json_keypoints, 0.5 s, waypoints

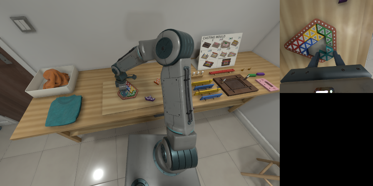R 469 276 59, 0 0 -100, -98 -21 0, 47. Camera -1 151 652, 61 1 -79, 1 -100 0
{"arm": {"points": [469.3, 276.6, 178.8, 501.4, 283.3, 58.7, 436.4, 269.0, 58.9]}}

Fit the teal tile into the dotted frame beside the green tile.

{"arm": {"points": [469.1, 276.5, 166.9, 498.8, 282.6, 46.7, 438.6, 269.3, 47.0]}}
